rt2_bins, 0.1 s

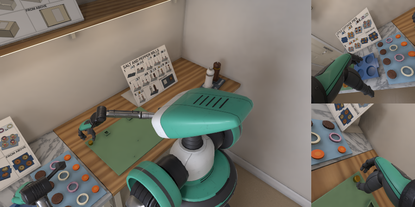R 615 129 61, -1 -1 -100, 87 50 -1, 38, tips 15 20 125, 24 73 126, 6 73 126, -10 41 66, -21 39 60. L 342 485 237, 0 -1 -100, -96 -26 0, 96, tips 15 12 123, 21 -106 124, 4 -106 125, -13 -107 122, -28 -104 102. Base. Camera -231 479 1037, 52 -55 -65, -73 -69 0

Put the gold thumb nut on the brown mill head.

0 128 128 128 128 128 128 153 128 128 128 128 128 128 128 128 128 128 128 128 128 128 128 128 128 128 128 128 128 0 128 128 128 128 128 128 128 128 128 128 128 128 128 128 128 128 128 128
